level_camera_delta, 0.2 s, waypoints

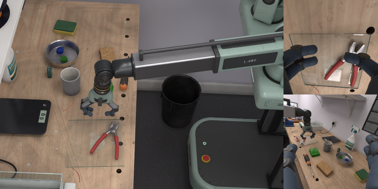R 66 1136 1583, -62 7 -78, -77 -25 59, 126, tips 0 -75 146, 12 74 147, -12 74 147. L -99 1409 1075, -10 100 -1, 99 10 -3, 45, tips 0 32 129, 12 -30 130, -12 -30 130. Camera 1474, 4 77 64, 100 -5 0

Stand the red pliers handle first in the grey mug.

R500500500 L530507493500512495502t500501500i500499500m500499500
